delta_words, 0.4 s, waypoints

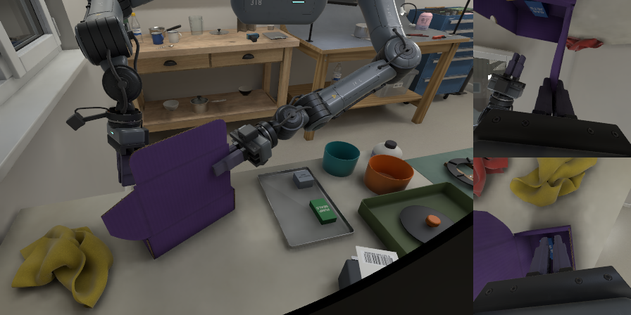R -251 384 430, -11 94 -32, -64 18 75, 11. L -49 358 439, -80 20 -56, 57 0 -82, 9. Camera 533, -1 60 80, 100 1 0

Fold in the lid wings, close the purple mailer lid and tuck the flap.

R left 1 up 46 near 49 tipnear 6 ccw 3 tipright 15 close 1 L right 0 tipaway 0 close 9
